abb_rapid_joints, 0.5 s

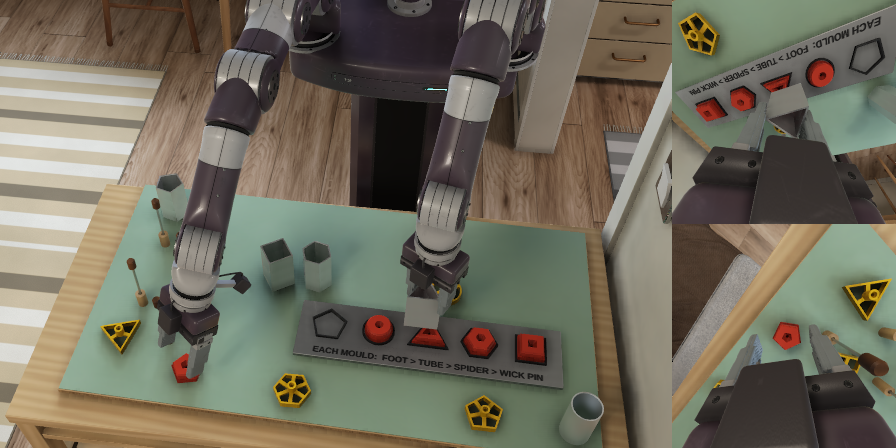R joints 6 77 6 40 -16 41 42, 679 -298 926, 26 -20 -94, -62 -78 0, 69. L joints -11 49 16 70 0 45 -19, 547 94 987, -1 0 -100, -50 -87 0, 49. Torso joints 817. Base. Camera 1287 50 2018, -64 -10 -76, -15 99 0
T_ROB_R: MoveAbsJ [6.5,77.1,6.2,40.2,-15.5,40.8,42.5], vmax, fine, tool0;
T_ROB_R: g_MoveTo 68.8;
T_ROB_L: MoveAbsJ [-11.0,49.4,15.6,70.2,0.0,45.0,-18.8], vmax, fine, tool0;
T_ROB_L: g_MoveTo 48.6;
Set_torso [816.6];
Set_base [0.0,0.0,0.0];

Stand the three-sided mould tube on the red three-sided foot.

T_ROB_R: MoveAbsJ [6.5,77.3,6.1,40.0,-15.5,40.9,42.4], vmax, fine, tool0;
T_ROB_L: MoveAbsJ [-9.0,51.8,15.4,68.2,-0.3,44.4,-21.1], vmax, fine, tool0;
T_ROB_L: g_MoveTo 38.7;
Set_base [0.0,-0.2,0.0];
